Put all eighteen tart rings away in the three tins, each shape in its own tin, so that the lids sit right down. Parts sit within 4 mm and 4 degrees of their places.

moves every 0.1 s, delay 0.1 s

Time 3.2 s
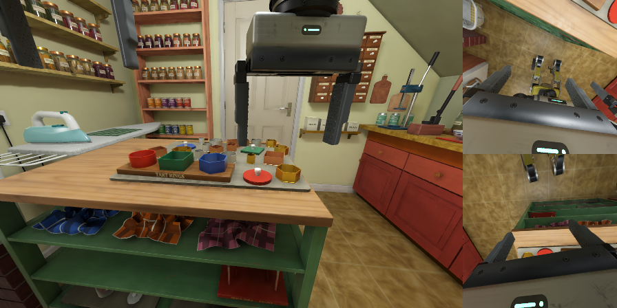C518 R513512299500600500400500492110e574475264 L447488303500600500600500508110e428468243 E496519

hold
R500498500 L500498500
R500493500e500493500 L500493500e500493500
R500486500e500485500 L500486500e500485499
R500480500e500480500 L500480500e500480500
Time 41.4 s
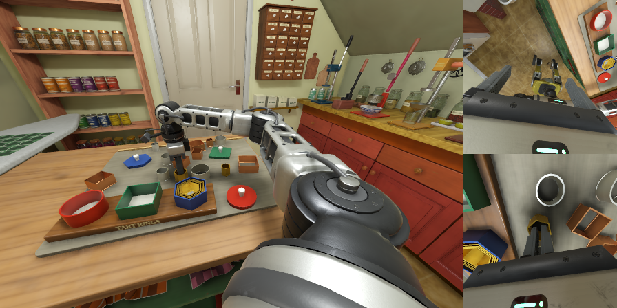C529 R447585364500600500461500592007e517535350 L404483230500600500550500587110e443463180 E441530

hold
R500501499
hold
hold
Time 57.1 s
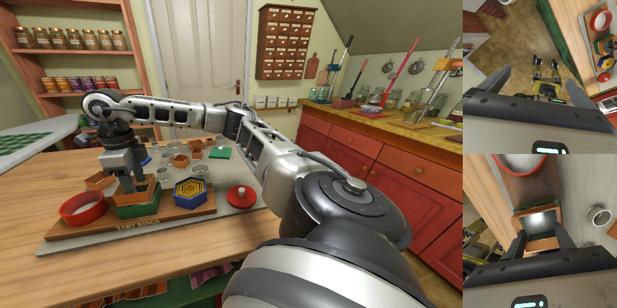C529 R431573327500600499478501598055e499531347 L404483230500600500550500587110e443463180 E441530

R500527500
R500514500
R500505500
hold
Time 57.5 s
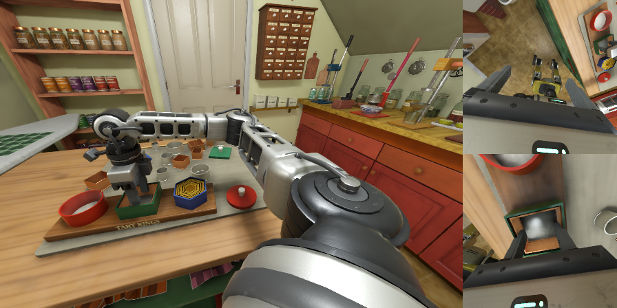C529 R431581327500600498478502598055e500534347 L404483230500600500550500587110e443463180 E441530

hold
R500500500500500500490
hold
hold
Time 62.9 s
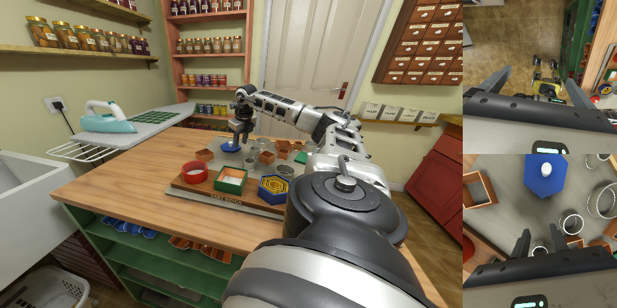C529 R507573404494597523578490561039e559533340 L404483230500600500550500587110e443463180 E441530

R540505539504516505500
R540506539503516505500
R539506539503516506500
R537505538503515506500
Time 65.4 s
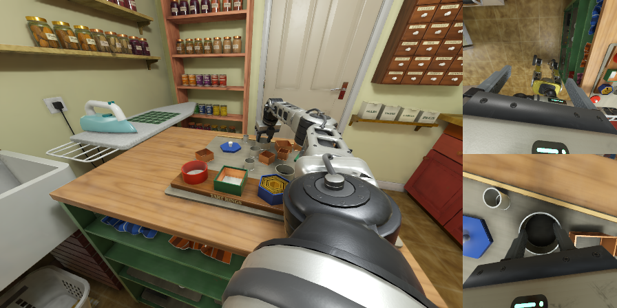C529 R534585435492594533597500525053e548535345 L404483230500600500550500587110e443463180 E441530

R488463488500494500500
R476481476500488500500
R468490468500484500500
R463492463499481500500
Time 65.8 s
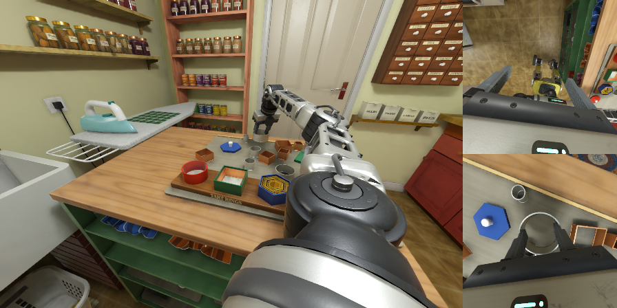C529 R525571426487594532592500539053e556533341 L404483230500600500550501587110e443463180 E441530

R461491461499480500500
R460491460500480501500
R460493460500480501500
R460494461499480500500
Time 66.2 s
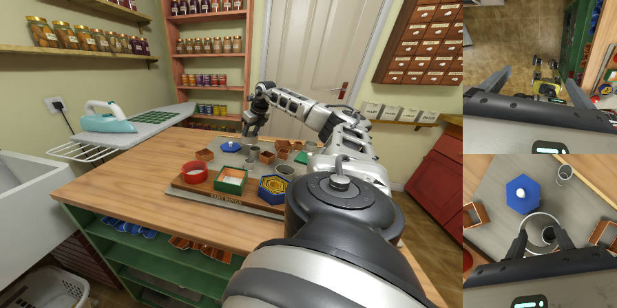C529 R511568411479594528579499561053e562532338 L404483230500600500550500587110e443463180 E441530

R459495461499480500500
R459495461499480500500
R460496461499480501500
R460497461499480501500
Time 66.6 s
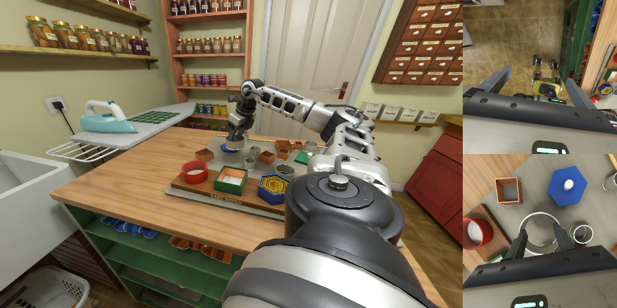C529 R491565392472594519555500584053e562531338 L404483230500600500550501587110e443463180 E441530

R460497461500480500500
R460498461500480500500
R460499461499481500500
R462500463499482500500
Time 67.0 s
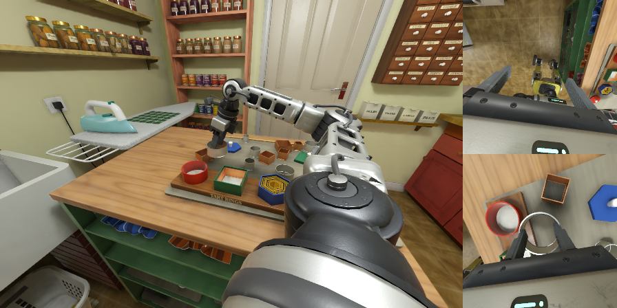C529 R477565377468594511531500595053e558532340 L404483230500600500550500587110e443463180 E441530

R469500469500484500500
R477502477500488500500
R487507488500494501500
R496512496
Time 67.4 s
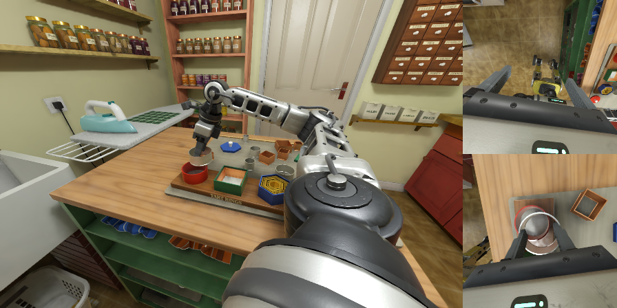C529 R464565364466594504511500599053e550533344 L404483230500600500550500587110e443463180 E441530

R500509500
hold
hold
hold
R494497495
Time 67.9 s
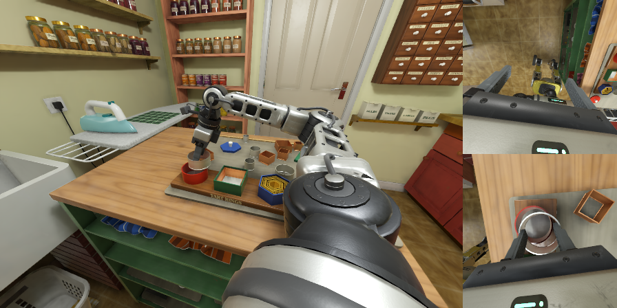C529 R464568364466594504510500599053e551534344 L404483230500600500550500587110e443463180 E441530

R489496491
R489498492
R493502495
R497504497
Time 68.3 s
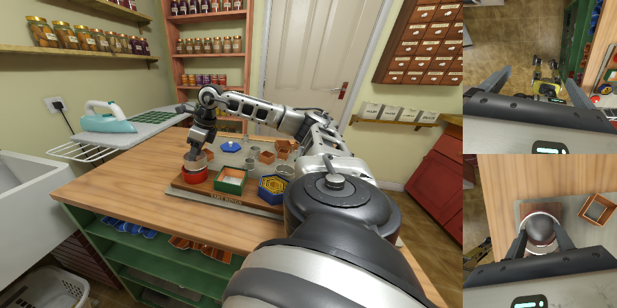C529 R460567361466594504511500599053e547534345 L404483230500600500550500587110e443463180 E441530

R499508499
R500521500
R500532500
R501527500
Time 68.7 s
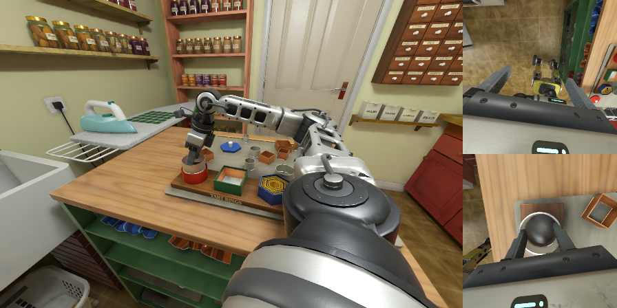C529 R460574361466594504511500599053e549535345 L404483230500600500550500587110e443463180 E441530

R501515500
hold
hold
hold
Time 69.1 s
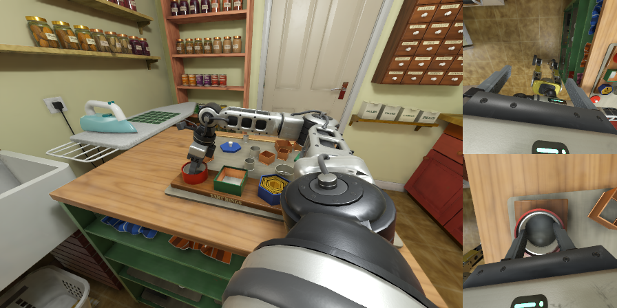C529 R460580361466594504511500599053e549535345 L404483230500600500550500587110e443463180 E441530

R500501500500500500490
hold
R500500500
hold
R500496500
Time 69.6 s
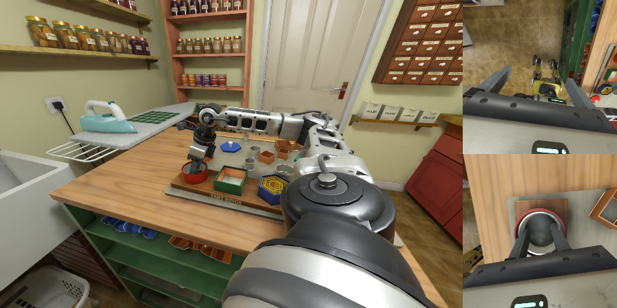C529 R460580361466594504511500599043e549535345 L404483230500600500550500587110e443463180 E441530

R500481500
R502468502
R517475511501499498500
R534489522503499496489
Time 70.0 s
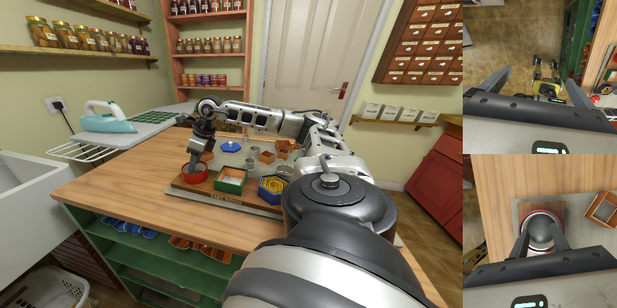C529 R460573361466594504511500599043e549535345 L404483230500600500550500587110e443463180 E441530

R545497529503500495500
R547499530503500495500
R547499530503499495500
R548500530503499495500
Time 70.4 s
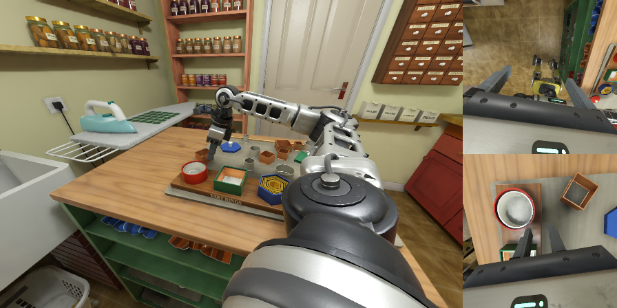C529 R480569374472596508509494599032e560531339 L404483230500600500550500587110e443463180 E441530

R548501530503499495500
R548501530504499495500e514497490
R548502530504499494500e511501492
R548502530504499494500e509500493
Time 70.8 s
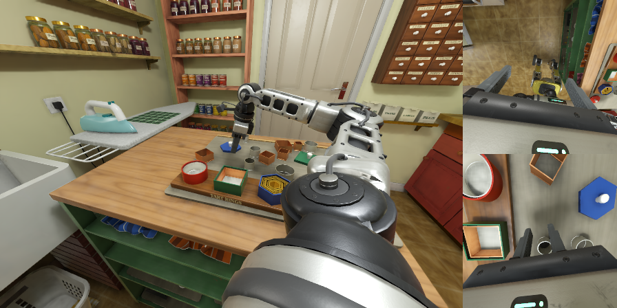C529 R498570386478597512507490599032e566529335 L404483230500600500550500587110e443463180 E441530

R548503531503500495500e507498494
R547503531503500495500
R547504531504499495500
R547504530504499495500
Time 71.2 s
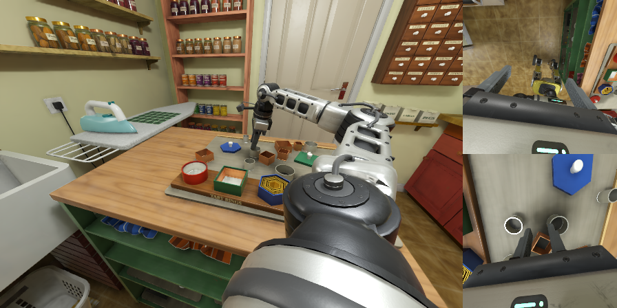C529 R518571399486598516505484599032e568529333 L404483230500600500550500587110e443463180 E441530

R548505530503499494500
R547505530503499494500
R547506530504499495500
R546506530504499495500
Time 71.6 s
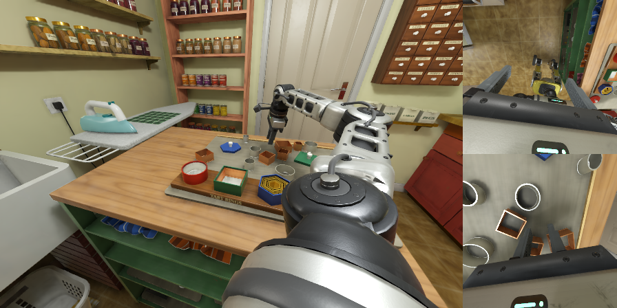C529 R539573413493598521502480598032e567529334 L404483230500600500550500587110e443463180 E441530

R543506529503500495500
R536506525503500495500
R521504514
hold
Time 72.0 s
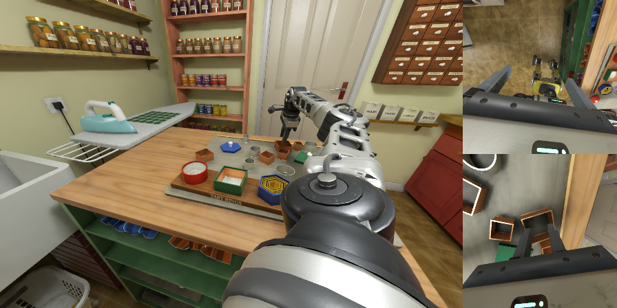C529 R558576425499597525500475597032e559531339 L404483230500600500550500587110e443463180 E441530

hold
hold
hold
hold
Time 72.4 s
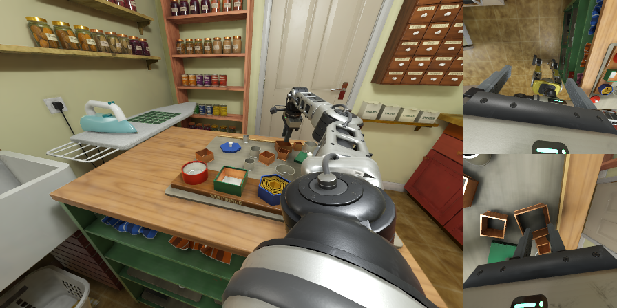C529 R559576426500597526500474597032e558531340 L404483230500600500550500587110e443463180 E441530

R499517501
R499532501
R500527501
R501514500500499500513
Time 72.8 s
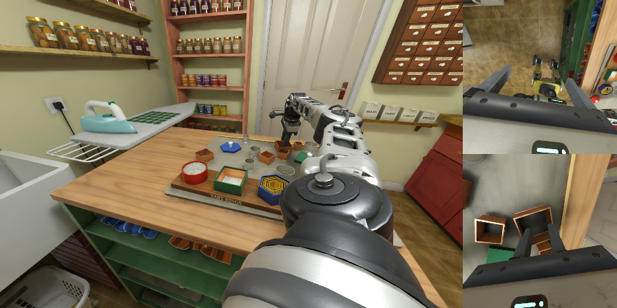C529 R559585426500597526500474597032e559532340 L404483230500600500550500587110e443463180 E441530

hold
R500501499500500500500
hold
hold
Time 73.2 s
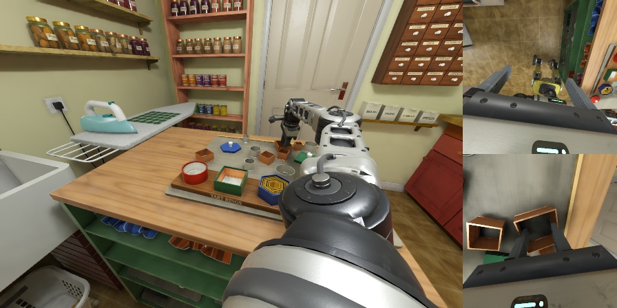C529 R559586426500597526499474597044e559532340 L404484230500600500550500587110e443463180 E441530

hold
R499478501
R498458499
R491464489500502500500
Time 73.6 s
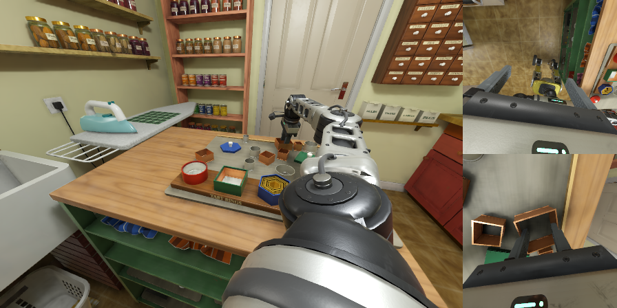C529 R559577426500597526499474597044e559531340 L404483230500600500550501587110e443463180 E441530

R481481477500503500500e527493481
R471490467500504500500
R465492461500505500500
R463492457499505500500
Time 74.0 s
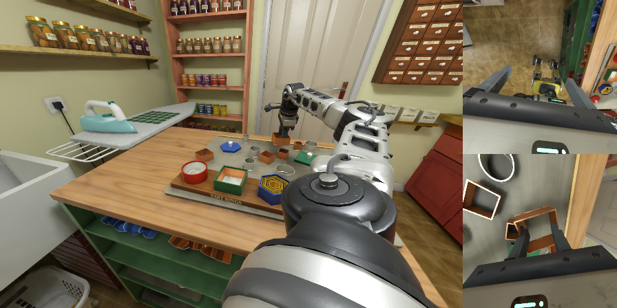C529 R550571416501596526504474596044e567528334 L404483230500600500550501587110e443463180 E441530

R462492456499505501500
R462492457500505501500e512497487
R462493458500505500500e507499492
R462494458499505500500e503500497
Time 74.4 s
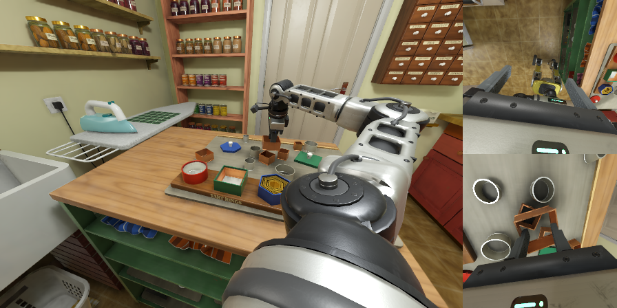C529 R532567395504596526512473596044e576525325 L404483230500600500550501587110e443463180 E441530

R462494457499505501500
R462495457499505501500
R462497457499506500500
R461497458500505500500
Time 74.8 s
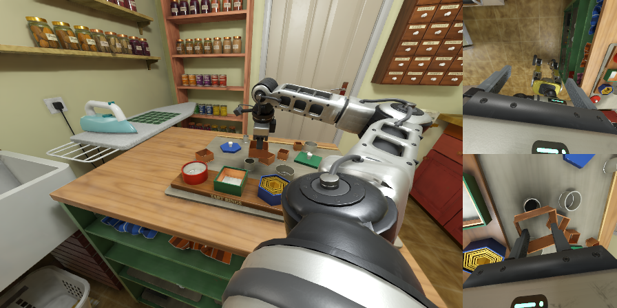C529 R516566376506597525519474595044e575525327 L404484230500600500550500587110e443463180 E441530

R461498457500505500500
R462499457499505500500e478512522
R463500459499505500500
R470500467500504501500
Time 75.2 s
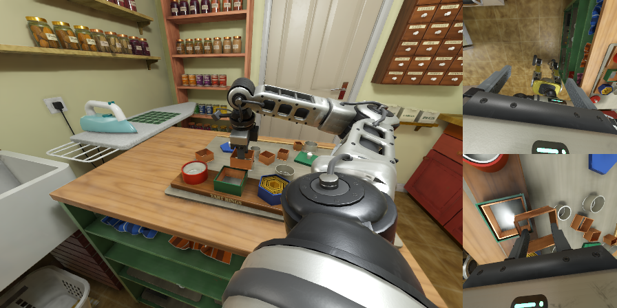C529 R500565357508597525526474593044e566529335 L404483230500600500550500587110e443463180 E441530

R479501477500503501500
R489506488
R496512496
R500510500
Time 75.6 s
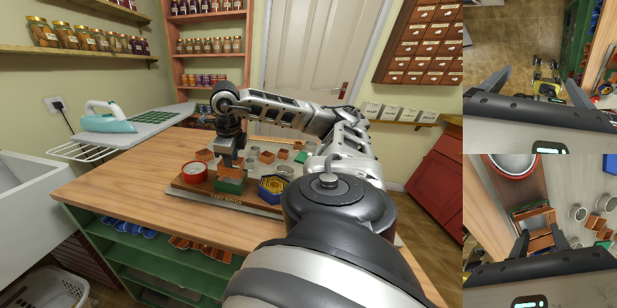C529 R494567351508597525529474592044e560530339 L404483230500600500550500587110e443463180 E441530

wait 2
R500500500
hold
R501503500
R502508500
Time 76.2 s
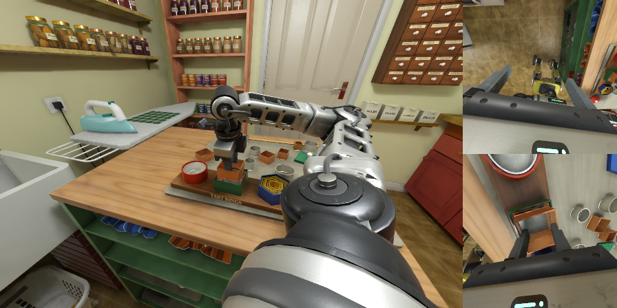C529 R494569351507597525529474592044e561530338 L404483230500600500550500587110e443463180 E441530

R501519500
R500529500
R500525500
R500515500
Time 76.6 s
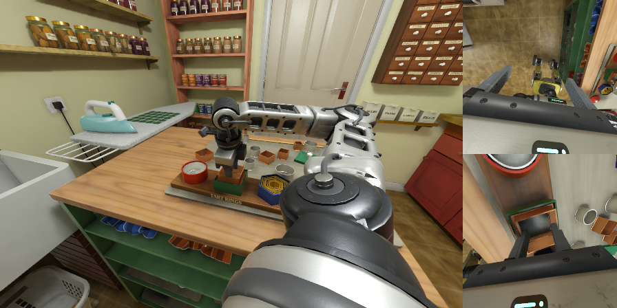C529 R495578351508597525529474592044e563529337 L404483230500600500550500587110e443463180 E441530

R500506500
hold
hold
R500501500500500500490
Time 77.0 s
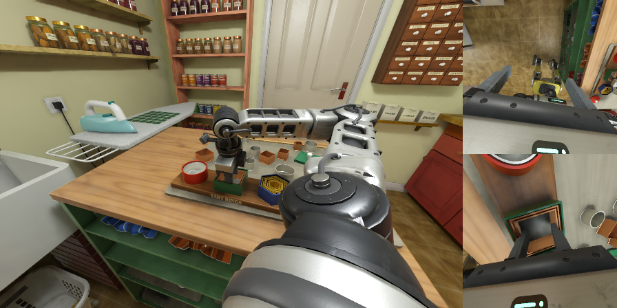C529 R495580351507597525529474592044e563529337 L404483230500600500550500587110e443463180 E441530

hold
hold
hold
R500498500
R500483500
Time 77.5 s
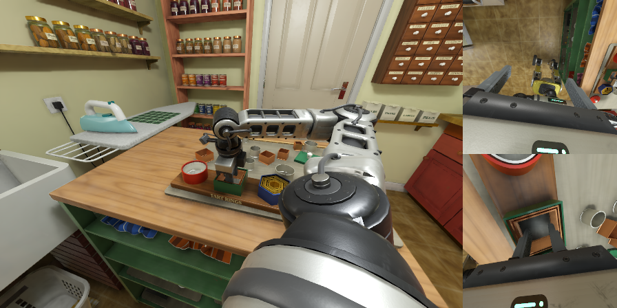C529 R495580351507597525529474592034e563529337 L404483230500600500550500587110e443463180 E441530

R502467501
R516472505497497500500
R532488510494494499500
R536498512494493500500
